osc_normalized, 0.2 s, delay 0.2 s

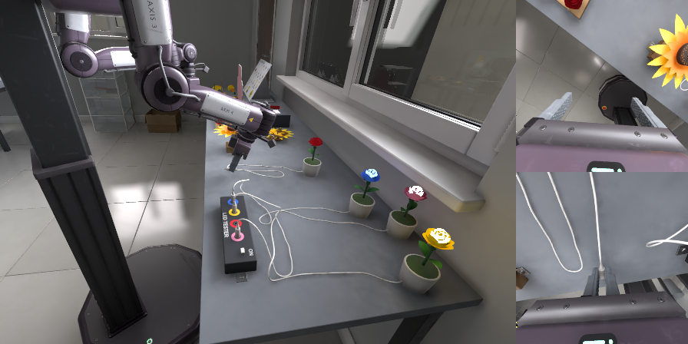R 333 -110 38, -26 25 -93, -66 -75 -1, 10. L 366 250 167, 0 0 -100, 0 -100 0, 110. Base. Camera -102 -720 456, 58 64 -50, 76 -65 5

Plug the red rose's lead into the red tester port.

[-0.045, -0.117, 0.123, -0.062, -0.185, 0.072, 0.99, 0.000, 0.000, 0.000, 0.000, 0.000, 0.000, -1.00, 0.000, 0.000, 0.000]
